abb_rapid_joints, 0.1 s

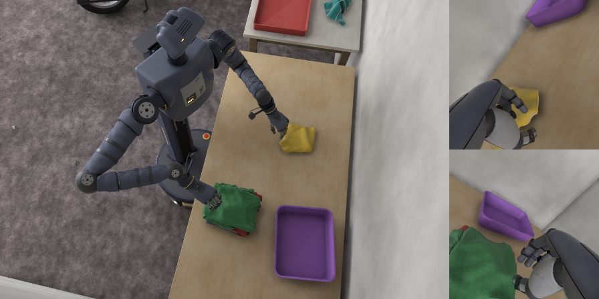R joints 49 82 -70 138 21 -47 68, 458 -253 972, 30 7 -95, 93 22 31, 20, tips 15 29 124, 21 65 126, 4 65 125, -13 64 121, -27 66 109. L joints -11 29 -11 130 9 -71 26, 425 234 839, 10 0 -99, -99 3 -10, 14, tips 15 -26 124, 15 -68 126, 6 -44 74, -10 -40 66, -21 -39 59. Torso joints 720. Base. Camera 837 -553 2382, -32 32 -89, 74 67 -2
T_ROB_R: MoveAbsJ [49.0,81.6,-69.8,138.1,20.7,-47.5,67.6], vmax, fine, tool0;
T_ROB_R: g_MoveTo 20.3;
T_ROB_R: Set_thumb [15.0,29.4,124.1];
T_ROB_R: Set_index [21.1,64.5,125.6];
T_ROB_R: Set_middle [4.0,64.9,125.4];
T_ROB_R: Set_ring [-12.8,64.5,121.2];
T_ROB_R: Set_little [-27.5,66.5,108.9];
T_ROB_L: MoveAbsJ [-10.9,29.3,-10.8,130.3,8.8,-71.2,25.9], vmax, fine, tool0;
T_ROB_L: g_MoveTo 14.4;
T_ROB_L: Set_thumb [15.0,-26.1,124.2];
T_ROB_L: Set_index [15.2,-67.5,125.6];
T_ROB_L: Set_middle [6.1,-43.5,74.0];
T_ROB_L: Set_ring [-9.6,-40.5,65.9];
T_ROB_L: Set_little [-21.0,-39.2,59.4];
Set_torso [720.5];
Set_base [0.0,0.0,0.0];

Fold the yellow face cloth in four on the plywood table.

T_ROB_R: MoveAbsJ [49.0,81.6,-69.8,138.2,20.7,-47.5,67.7], vmax, fine, tool0;
T_ROB_R: g_MoveTo 20.1;
T_ROB_R: Set_thumb [14.8,28.9,124.2];
T_ROB_R: Set_middle [4.0,64.8,125.4];
T_ROB_R: Set_ring [-12.8,64.1,121.6];
T_ROB_R: Set_little [-27.4,66.5,108.9];
T_ROB_L: MoveAbsJ [-14.5,32.1,-7.9,131.3,11.4,-65.7,24.7], vmax, fine, tool0;
T_ROB_L: g_MoveTo 14.2;
T_ROB_L: Set_thumb [15.0,-25.9,124.2];
T_ROB_L: Set_index [15.0,-67.1,125.6];
T_ROB_L: Set_middle [6.0,-43.7,74.0];
T_ROB_L: Set_ring [-9.6,-40.6,65.6];
T_ROB_L: Set_little [-20.7,-39.1,59.5];
